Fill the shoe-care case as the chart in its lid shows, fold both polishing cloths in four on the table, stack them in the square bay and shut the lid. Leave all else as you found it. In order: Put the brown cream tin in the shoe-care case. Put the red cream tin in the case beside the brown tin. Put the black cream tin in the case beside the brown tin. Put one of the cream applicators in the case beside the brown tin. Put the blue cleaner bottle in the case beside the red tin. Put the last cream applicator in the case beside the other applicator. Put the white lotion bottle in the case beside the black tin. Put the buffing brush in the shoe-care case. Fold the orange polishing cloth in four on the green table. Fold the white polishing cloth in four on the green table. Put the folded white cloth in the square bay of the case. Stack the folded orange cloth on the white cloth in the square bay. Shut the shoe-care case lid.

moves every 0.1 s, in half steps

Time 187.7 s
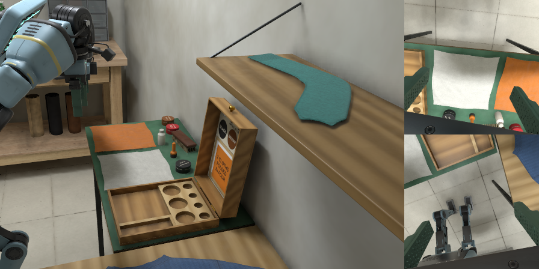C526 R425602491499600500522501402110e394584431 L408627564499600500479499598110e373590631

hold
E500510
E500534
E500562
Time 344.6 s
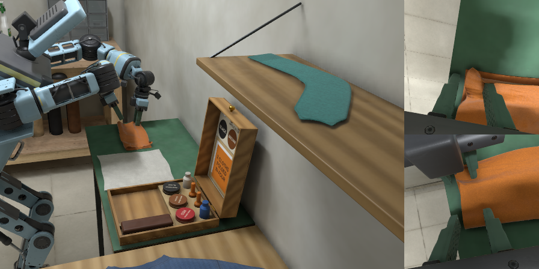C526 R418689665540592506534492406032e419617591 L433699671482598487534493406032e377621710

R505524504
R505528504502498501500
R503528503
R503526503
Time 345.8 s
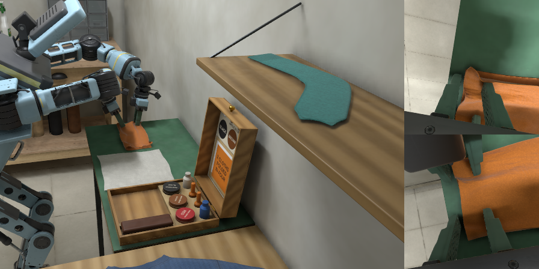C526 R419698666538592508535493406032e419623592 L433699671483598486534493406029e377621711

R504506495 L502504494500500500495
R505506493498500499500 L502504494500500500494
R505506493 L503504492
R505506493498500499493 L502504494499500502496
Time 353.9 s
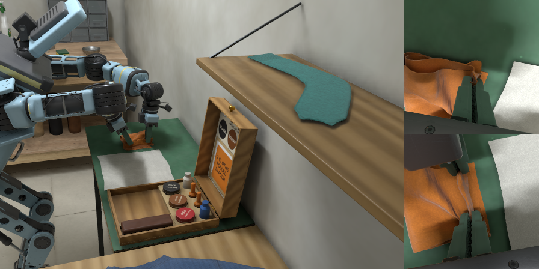C526 R436694615542590508534493406003e434616542 L453695621492599489534492406008e393631669

R505498487494500500500e497488503 L507498488494500500500
R507498488494500498519 L505498485494500500514
R507498488492500497500 L505500485494500498500
R505500487492500497500 L504500489494500498500
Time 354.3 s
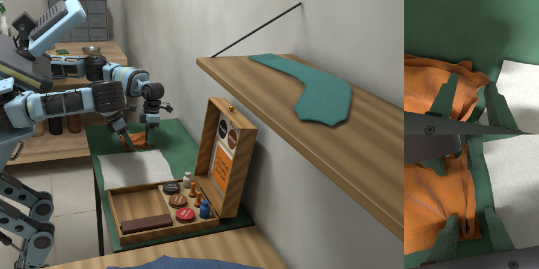C526 R437694612543590504534487407036e433614542 L454695618493598484534488407036e393632667

L503498492
hold
hold
hold
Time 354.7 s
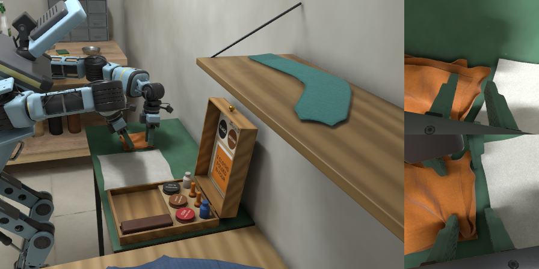C526 R438694611544590502534486407036e433614542 L454695617493598483534486407036e393632667

hold
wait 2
L499498502
hold
hold
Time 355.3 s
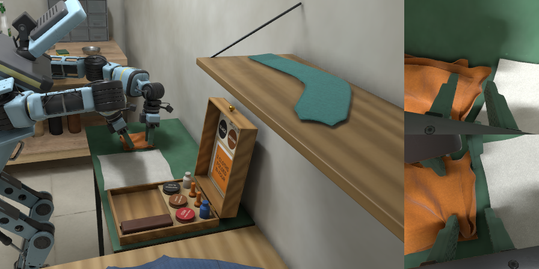C526 R438694611544590502534486407036e433614542 L454695617493598483534486407036e393632667

hold
R497476501504500501500 L499478502502500501500
R497452503506500502500 L499454502506502502500
R495442502506500502500 L497444503508502503500
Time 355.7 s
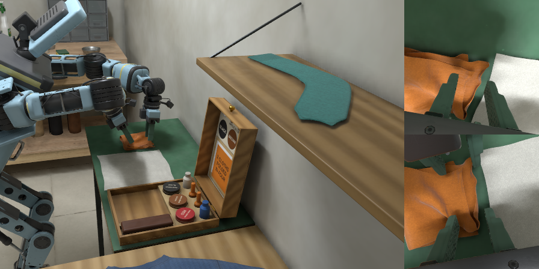C526 R437687612543590505534489407036e433612540 L454688618492599486534489406036e393629667

R495448502506500502500 L497450503506500502500
R497468501e493480489 L499470502
Re497490497 L500492500502500501500
hold
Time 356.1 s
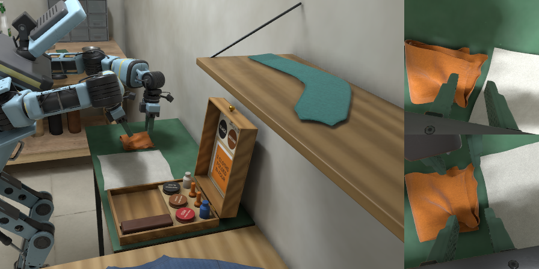C526 R437682612542590507534491406036e431608537 L454683618491599488534491406036e392625665

hold
R492498497501496503496 L492498516501506498496
R485496495501488504500 L479496535503512497500
R476496489498480506500 L464492557505518493497
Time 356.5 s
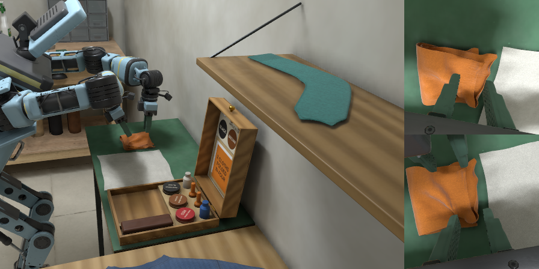C526 R434681611540591509540492409032e431608535 L451682623493599490528493404030e392624671

R467494486497472508500 L455490573505524491500
R461492484499468508500 L447488583505528491500
R462492482498468510500e490492462 L445488582505530491500
R463494485497466509497 L445490571505532493500
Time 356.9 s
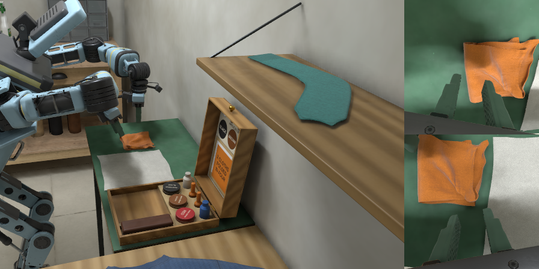C526 R426680607530594517561494421030e430607528 L439680641499600495506495400030e385618694

R464496487495466509500 L446494557505534493500e462480569
R469498491495466507500 L447500536505536493500
R474500497496464505500 L449502518502536494500
R477504500496464505500 L450504508501536496500
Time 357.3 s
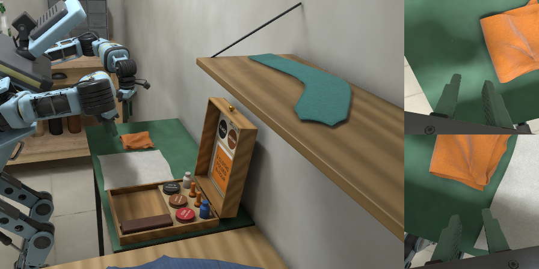C526 R420679606522595520578495438029e429607523 L429680648503600497482497402030e377615708

R480504503497464503500 L452504504501536496500
R480504503495466502500 L452504504501536496500
R480504503495466502500 L452504504499536496500
R480506503497464503500 L450504503499536496500
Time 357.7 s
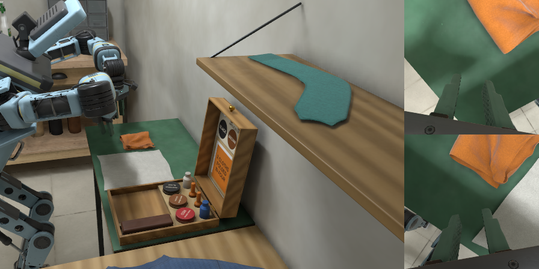C526 R415680606514597522592495462029e429609522 L418680649506600496456499410030e372615715

R480506503497464501500e499498502 L451504501499536496500
R480504503496466501500e501498509 L453504502498536495500
R479504505496466501500e503500510 L452504504498538495500
R479504505495464502500 L450504503499538496500
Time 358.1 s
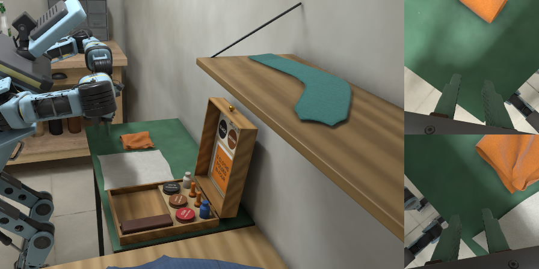C526 R410681607506597522600496491029e429609523 L406681650509599492429501429030e366616721

R480504503496464501500 L451506501498536495500e472500526
R480504503496464501500 L450506503498536495500
R480504503494466500500 L450504503497536497500
R482504504496468501500 L456502503497534497500
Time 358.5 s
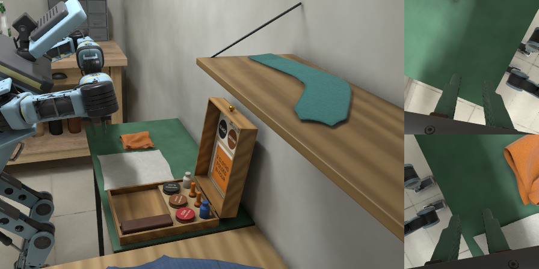C526 R406682608500598519598496519029e430610526 L395682650510599488413502451030e360617727

R482504502496470499500 L461504503497530497500
R487502502496478499500e502492511 L470502502498524499500
R491502501498486499500 L478502501498516499500
hold
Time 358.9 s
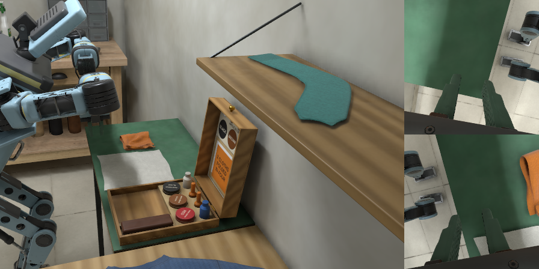C526 R403682609498598518594496533029e431610529 L389682651509598485406503465030e356619731

R498502499500498500500
R500500500 L500500500
hold
hold
B500497500
